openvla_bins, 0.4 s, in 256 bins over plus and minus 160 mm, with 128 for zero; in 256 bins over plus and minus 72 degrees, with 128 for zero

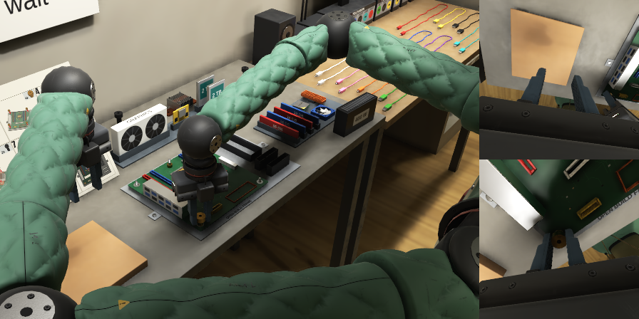R -86 126 1192, -3 82 57, 92 -19 33, 21. L -295 56 1037, -3 82 57, 65 -42 64, 42. Camera 823, 3 -82 -57

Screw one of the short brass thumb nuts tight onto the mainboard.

128 128 128 128 136 134 1 128 128 128 128 128 128 98
